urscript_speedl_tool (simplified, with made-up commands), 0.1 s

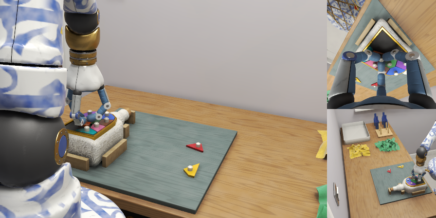R -175 355 800, -2 100 2, 18 -2 98, 7, tips 0 -12 131, 10 5 132, -10 6 131. Base. Camera 456, 2 36 93, 100 -5 0

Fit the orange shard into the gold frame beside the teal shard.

speedl(in_tool([0.000, 0.000, 0.020, 0.00, 0.00, 0.00]), a=5)
rq_move(255)
set_thumb([0.000, 0.000, 0.000])
set_index([0.000, 0.000, 0.000])
set_middle([0.000, 0.000, 0.000])
set_base([0.000, 0.000, 0.00])
